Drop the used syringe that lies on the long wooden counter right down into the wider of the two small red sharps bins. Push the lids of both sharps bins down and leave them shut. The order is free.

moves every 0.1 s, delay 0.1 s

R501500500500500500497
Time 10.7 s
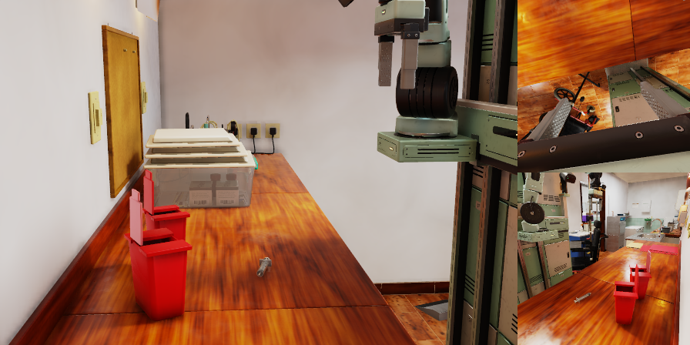C510 R560510479500600500493500600110e591423554

R498504505500498500500
R494511513500495500492
R488521523500492500500
R483529531500489500486
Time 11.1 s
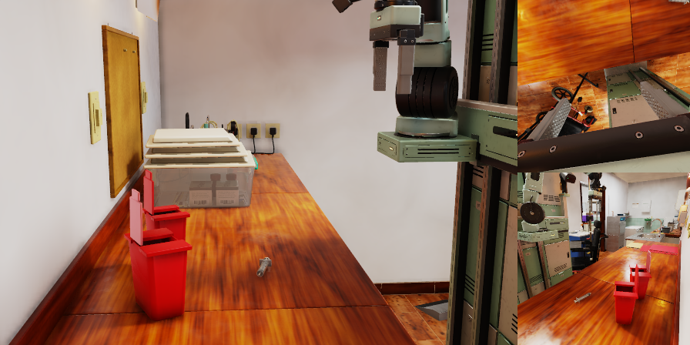C510 R558513483500600500488500599106e591423555

R480533535500487500500
R480533536500486500495
R481533536500487501500
R480534537500487501494
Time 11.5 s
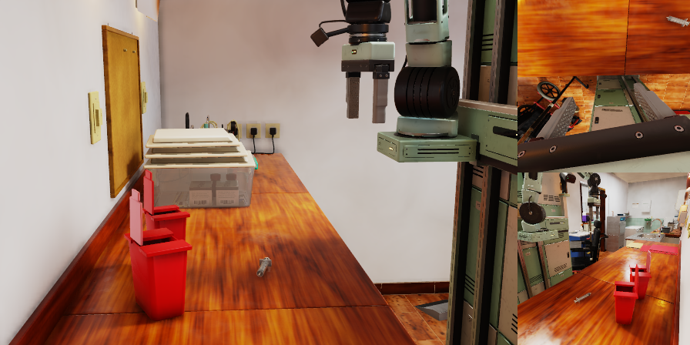C510 R550526497500600500471500596091e589422557

R480534537500487500500
R480534536500487500495
R480534537500486500500
R480534537500486501495
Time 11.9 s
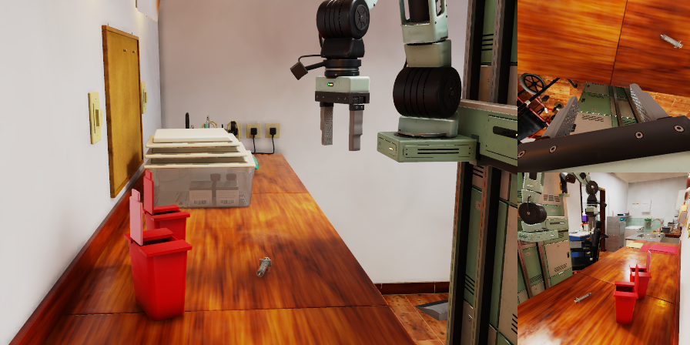C510 R542541512500600500453501588080e585423557

R480534537501486501500
R480534536501487501494
R480534536500487500500
R480534537500486500495
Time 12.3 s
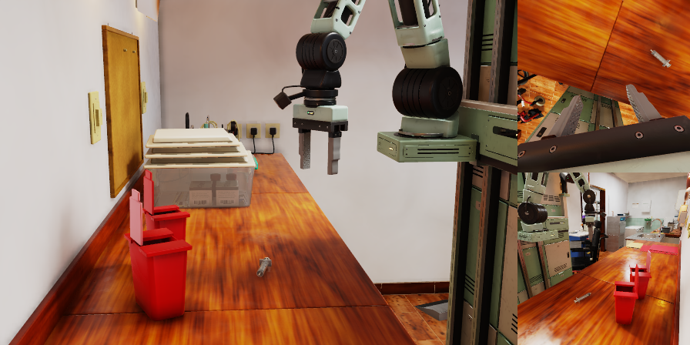C510 R533555527500600500437500578069e575426556

R480534537500486500500
R481533536500487501494
R481534537500487501500
R480534536501486501495
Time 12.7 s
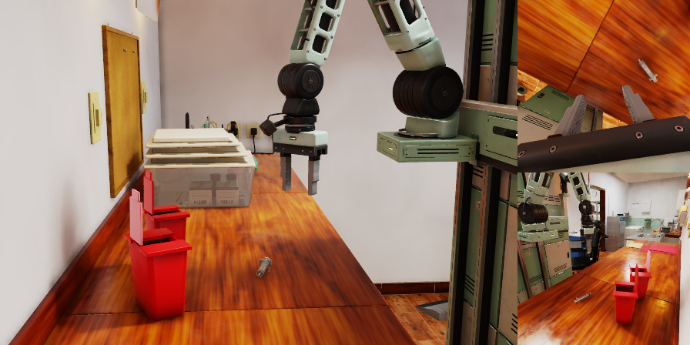C510 R525569542500600499424500564058e559432557

R480535535501486500500
R482536533500487500497
R483537532500487501500
R484538530500487501500
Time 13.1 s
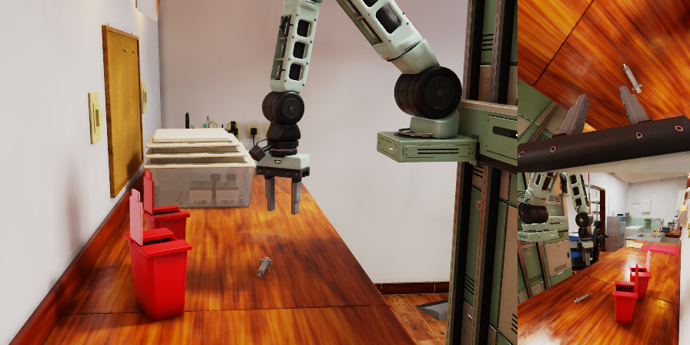C510 R517584556501600500412501548050e542442564

R486537526500488501500
R487537525500489500500
R488537523500488500500
R489536520501488501500
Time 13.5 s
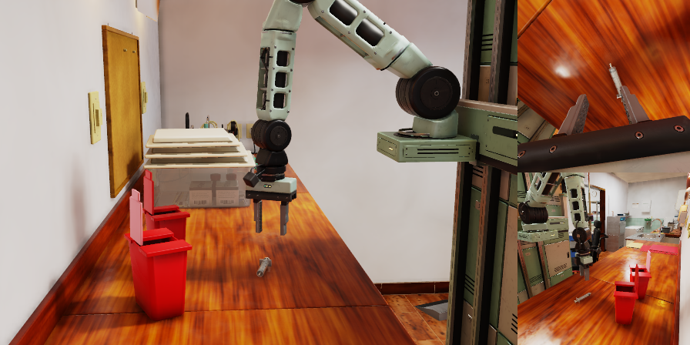C510 R511600567501600500405501532050e527455570

R491533517501490501500
R493527513500492501500
R497517508500495500500
R500507503
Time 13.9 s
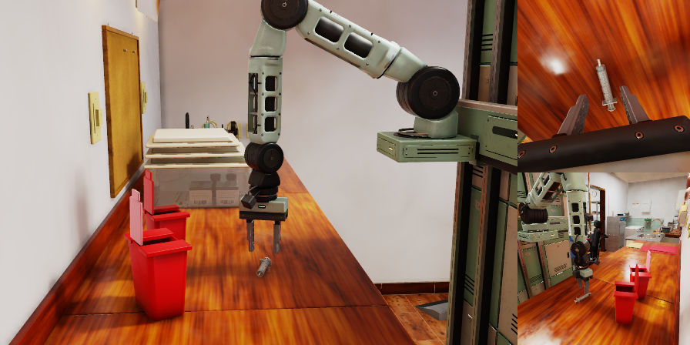C510 R507613574500600500402500519050e518468574

R500500500
hold
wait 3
R502498499
hold
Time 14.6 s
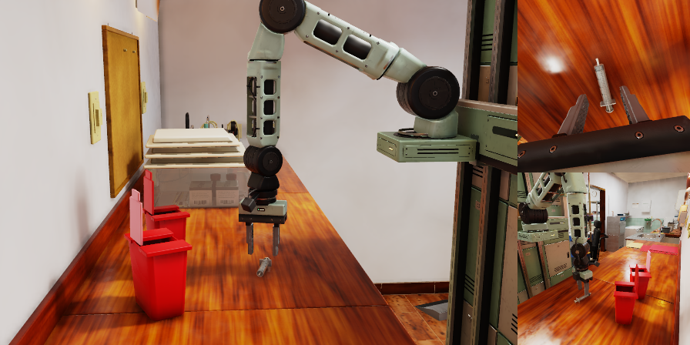C510 R507614574500600500402500518050e517470575

hold
R501499499
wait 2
R501504500
R501510500
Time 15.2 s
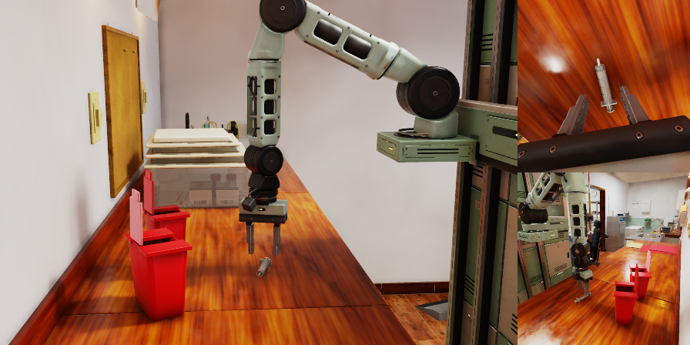C510 R507613574500600500402500518050e517470574

R501517501
R501520501
R501519501
R501514500
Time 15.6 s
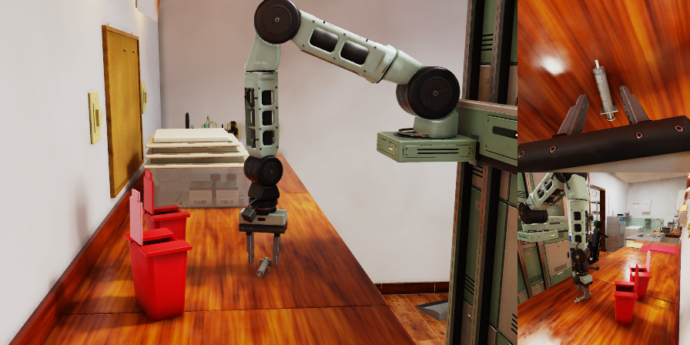C510 R507621575500600500402500518050e514476573

R502507500
hold
hold
R501499500500500500460
R501499500500500500460
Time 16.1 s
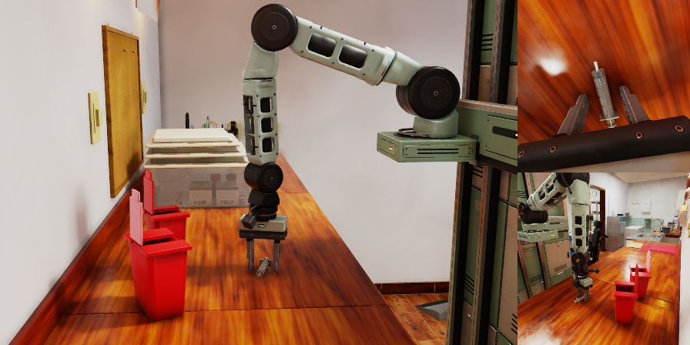C510 R507624575500600500402500518050e513480572

R501499500500500501460
R501499499
R501499499500500500460
R501499500500500500485
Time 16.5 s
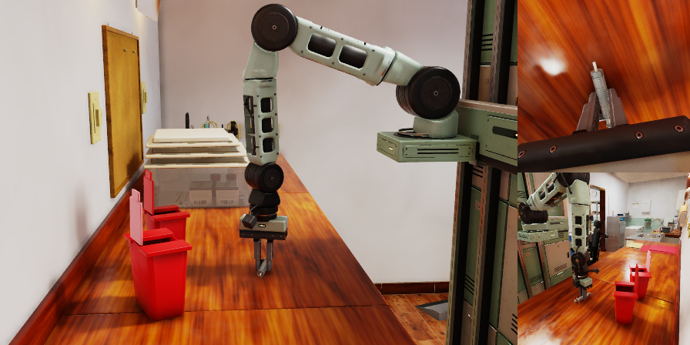C510 R507624575500600500402500518014e513480572

hold
hold
hold
hold
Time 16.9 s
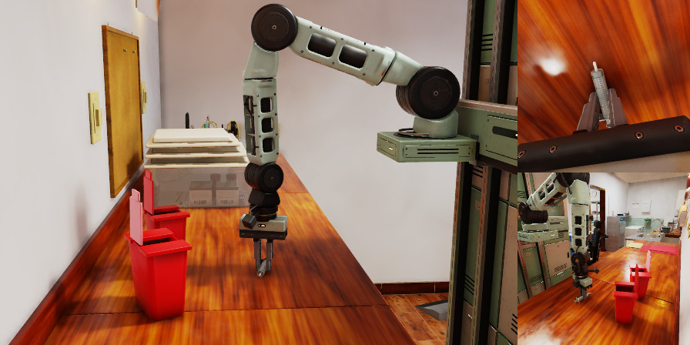C510 R507624575500600500402500518014e513480572

R501498499
R499490497
R496480494499501500500
R490471488496502502500
R486467483491503504500
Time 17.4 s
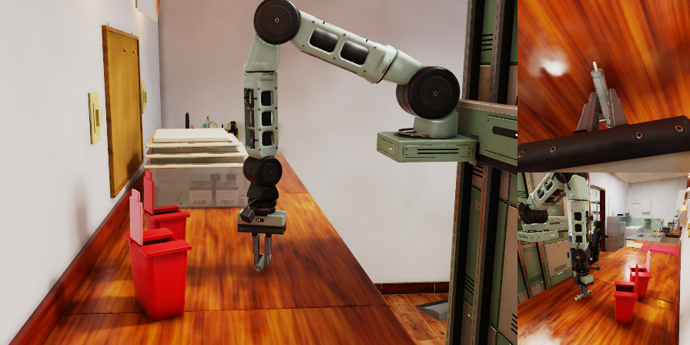C510 R506619573500600499402500519014e514476573

R482466479487504506500
R480467478484506507500
R479467476483506508500
R479466476483506508500
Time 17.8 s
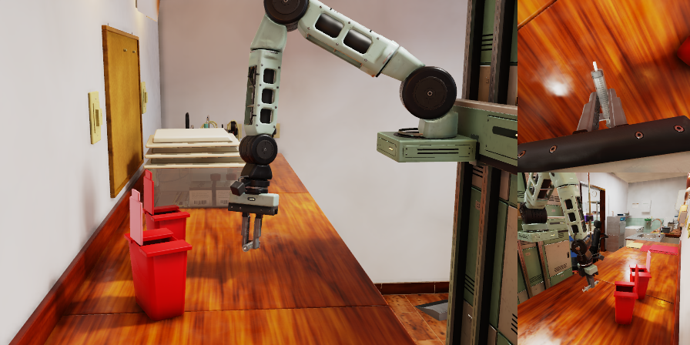C510 R498605565490598482404495526014e521466588

R480466476483506508500
R479466476482506508500
R478466476482506508500
R478466476483506508500
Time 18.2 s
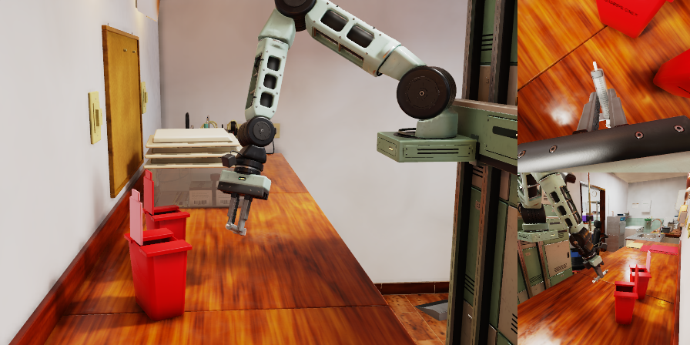C510 R489592555478589461407492535014e528464606

R478467475483506508500
R478470475483506508500
R476473475483506509500
R475476474483506509500
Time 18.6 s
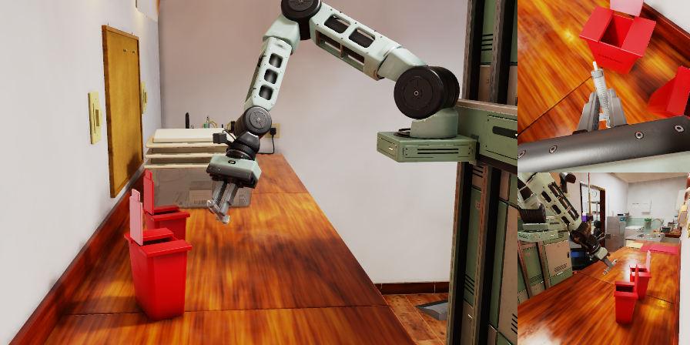C510 R480579546465575444411492545014e532468620

R475480473483506508500
R474483473483506508500
R473487472483506508500e490548517
R473490471483506508500e488554513
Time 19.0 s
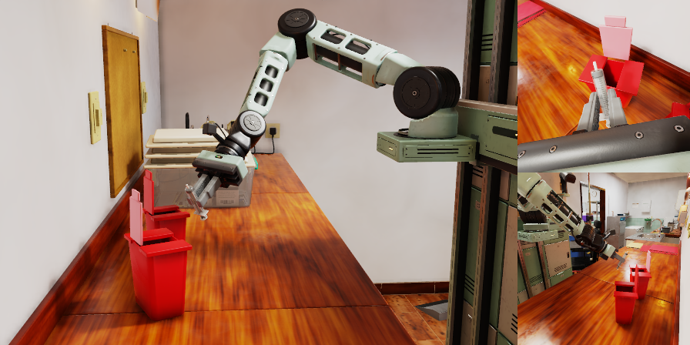C510 R469572535452556432416493554014e531480628

R472493471483506508500e487558507
R473496471484506508500e487558501
R477499475486505507500e489554497
R482500481489504506500
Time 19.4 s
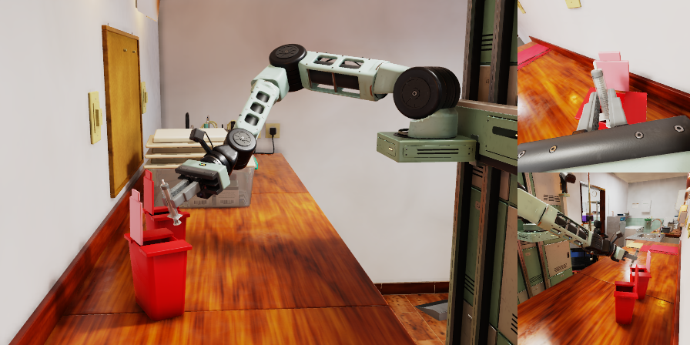C510 R457569524441534427422498562014e526502631

R491500489
R498499495498501501500
hold
hold
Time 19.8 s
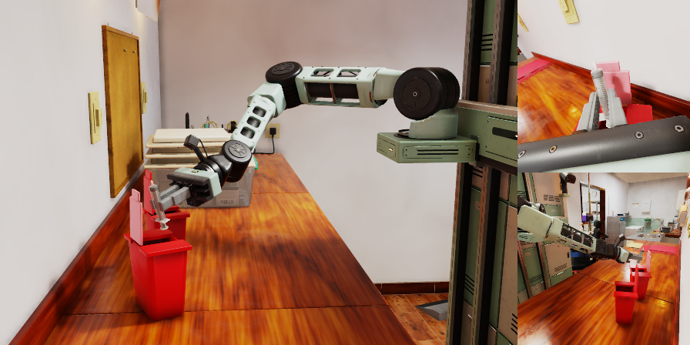C510 R453570520438526426423500564014e524513630

hold
R501505499
R500511498
R499517497
R498520497
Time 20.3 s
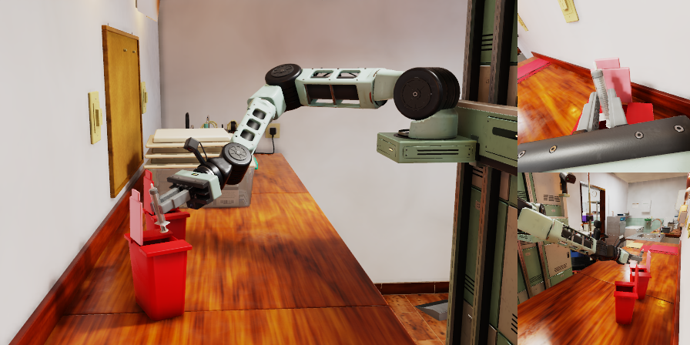C510 R453572520438526426423500564014e523515630

R498519497
R499514497500499500530
R500507498
hold
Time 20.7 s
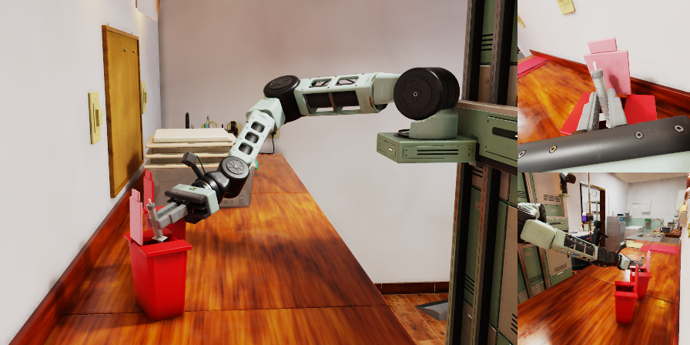C510 R451579519438526426423500564014e523523629

hold
hold
hold
hold
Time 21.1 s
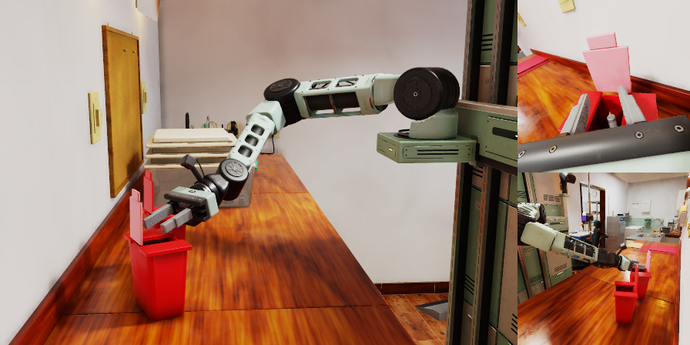C510 R451580519439526425423500563044e523524629

hold
hold
hold
hold
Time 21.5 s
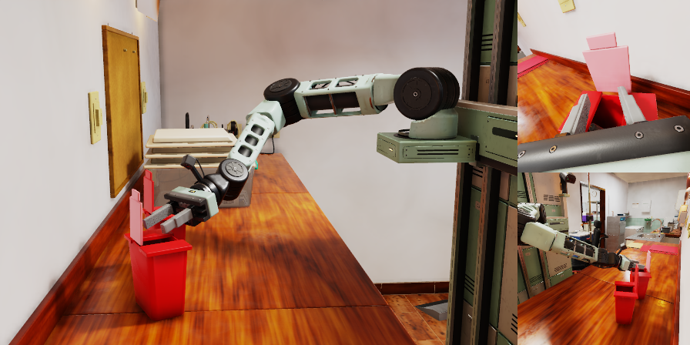C510 R451580519439526425423500563044e523524629

hold
hold
hold
hold
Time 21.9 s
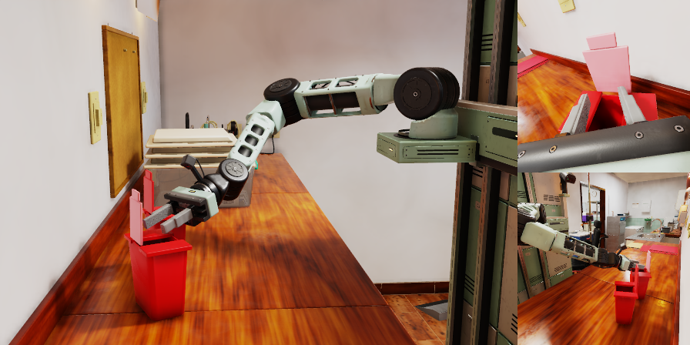C510 R451580519439526425423500563044e523524629

hold
hold
R501490499503501498500
R500480499507501494500
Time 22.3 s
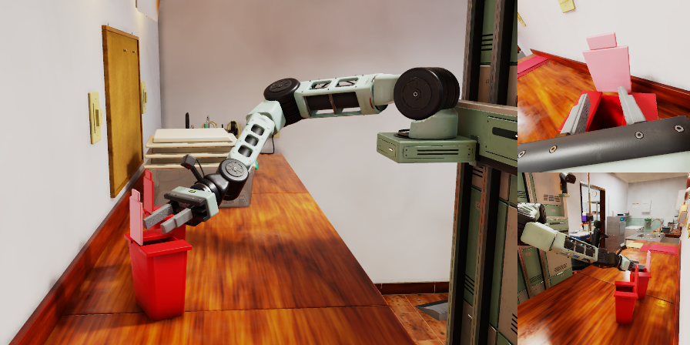C510 R451580519439526425423500563044e523524629

R500468498511501491500
R500463498513502488500
R500457498515502487500
R499459498515502487490
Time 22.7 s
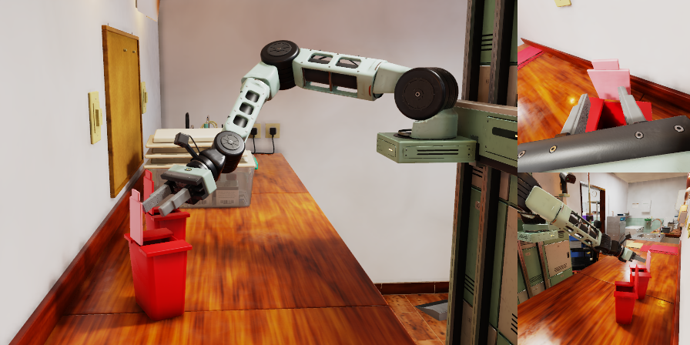C510 R451569519441542431424501565044e520495619

R493463495515502487500
R486470490514502488471
R477478484513502489500
R471488481512502489485
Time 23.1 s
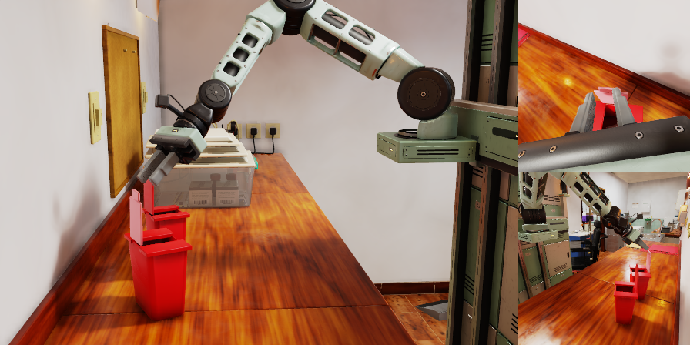C510 R448555517449565443426501567015e525463597

R469500480512502490500
R473510483512502490500
R482523488510502492500
R492530494508501494500
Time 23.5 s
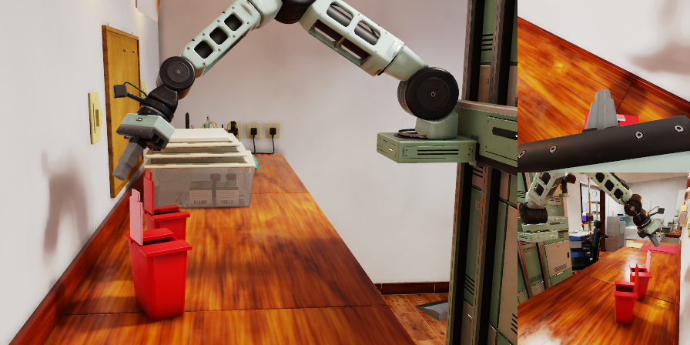C510 R436554509459580456428501569000e522462572

R504530502506501496500
R514523508504501497500
R523514513
R527509516
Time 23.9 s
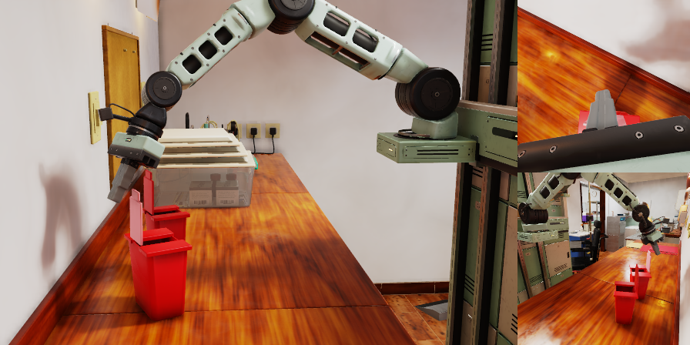C510 R436565509465586464429500570000e519468565

R528507516
R527510515
R526514514
R524517513
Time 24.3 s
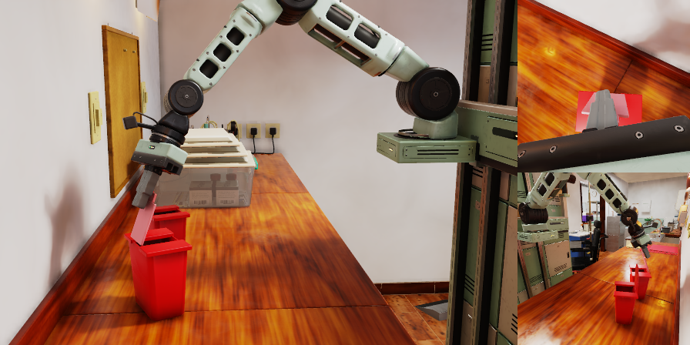C510 R446570515465587464429500570000e522463569

R520522511
R516524509
R511522506
R507518503
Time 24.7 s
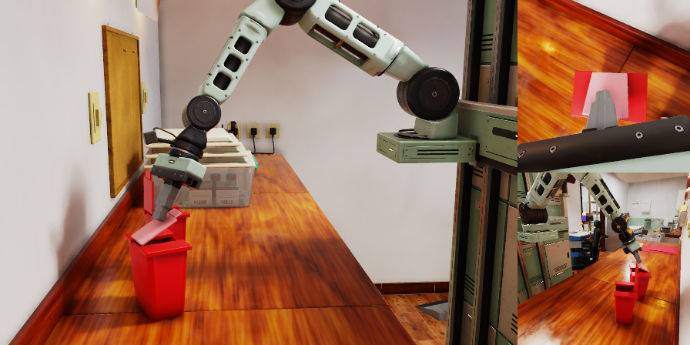C510 R454578520465586464429500570000e522463573

R504514500
R502510499
R501505499
hold
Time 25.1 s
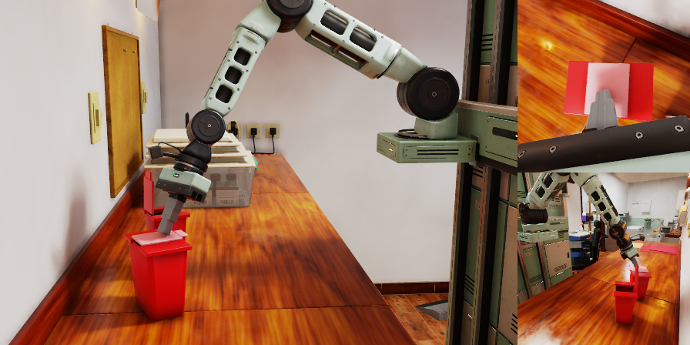C510 R456584521465586464429500570000e520467573

hold
R498493504
R494484509
R486474520
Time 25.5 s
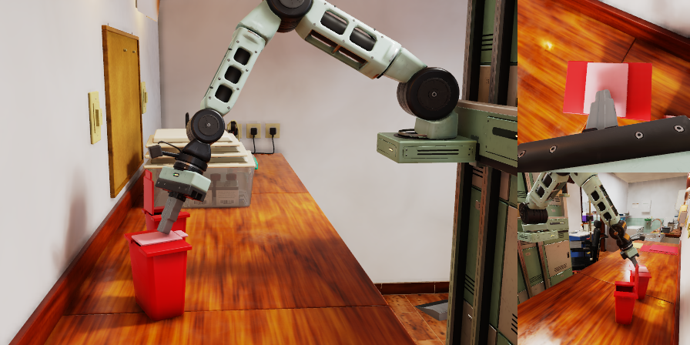C510 R455583522465587464429500570000e520467574

R481470530500501500500
R475469537500502500500
R473472539
R473477540500501500500
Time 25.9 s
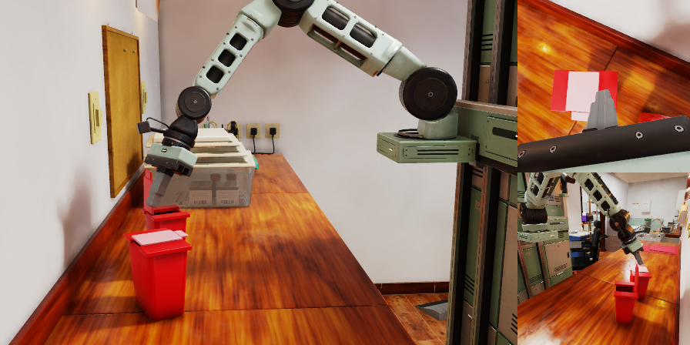C510 R446572534464587465430500571000e522463583

R474481541500501500500
R475487539
R478493537500501500500
R484498536
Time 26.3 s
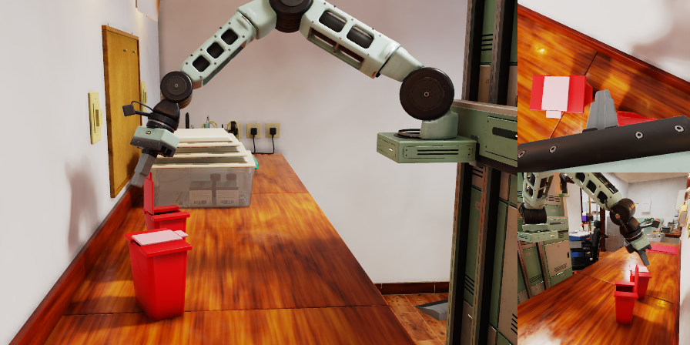C510 R435565550464587465431500572000e523465594

R493500534500501501500
R509502527
R522504520
R528507516
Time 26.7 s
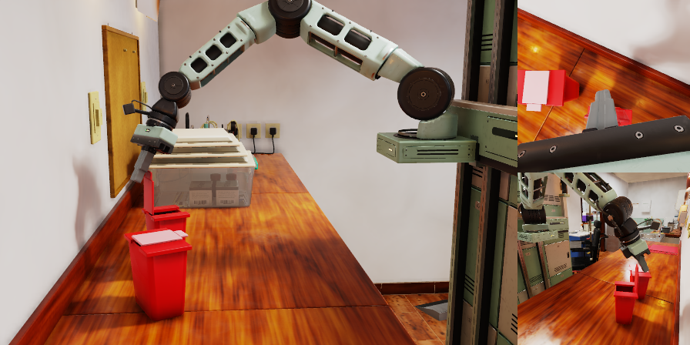C510 R435566563463586466431500573000e524468602

R528510514
R526513513
R525517512
R521521510
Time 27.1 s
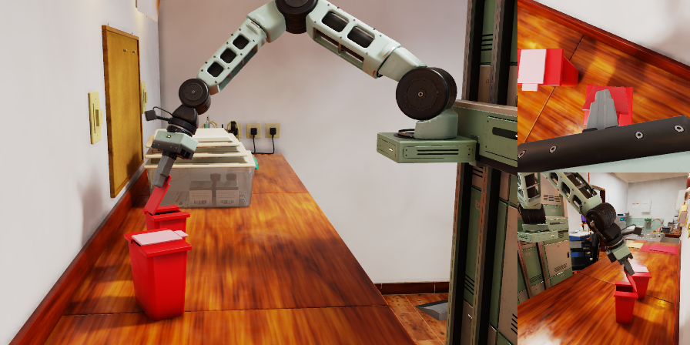C510 R445571570463586466432500573000e528465609

R517523508
R512522504
R507517502
R504513500
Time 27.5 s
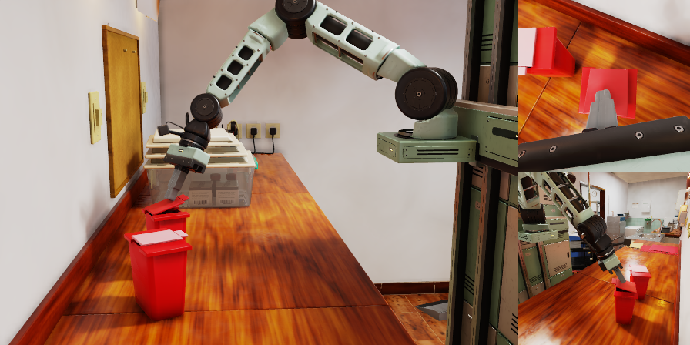C510 R451580572463586466431500573000e529468614

R502510500
R501505499
R501502499
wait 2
R503491501500500499511
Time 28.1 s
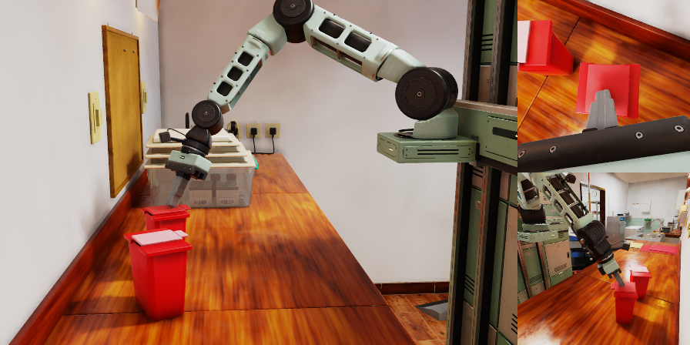C510 R451583573463586466432500573000e527470614

R506480503500500499540
R511465509500500500540
R518458515500500500540
R525455522500500500540
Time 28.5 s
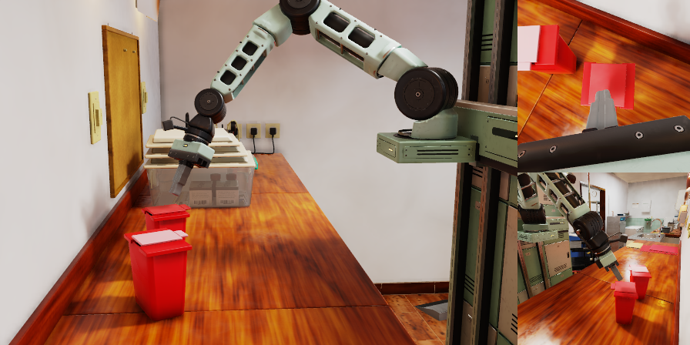C510 R454574575464587466432500573012e532465615

R528458525500500500540e538466512
R526465523500500500540e534472510
R520473517500500500540e527480508
R512486508500500500530e515492505
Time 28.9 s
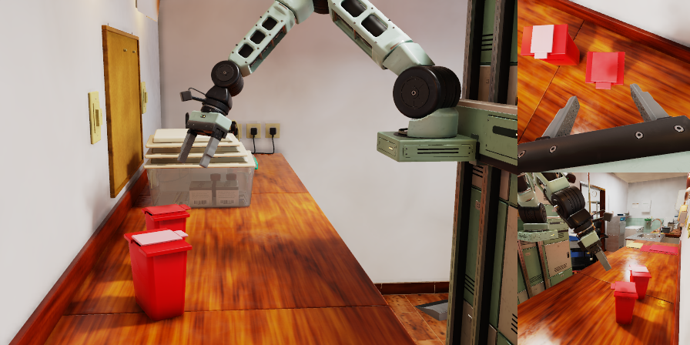C510 R464558585463587466432500573094e546452620

hold
hold
hold
hold
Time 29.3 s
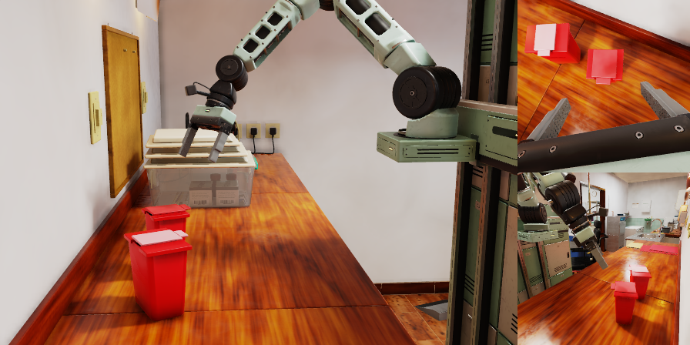C510 R466556586463587466432500573110e550449621

hold
hold
hold
hold
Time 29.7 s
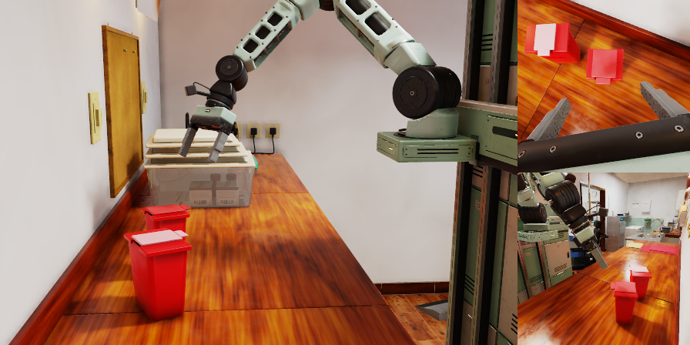C510 R466556586463587466432500573110e550450621

hold
hold
hold
hold
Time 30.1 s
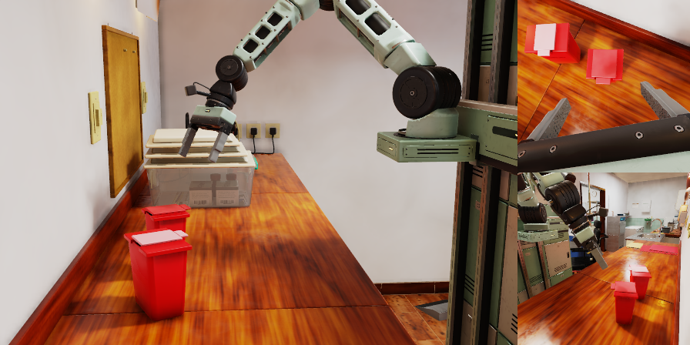C510 R466556586463587466432500573110e550450621

done
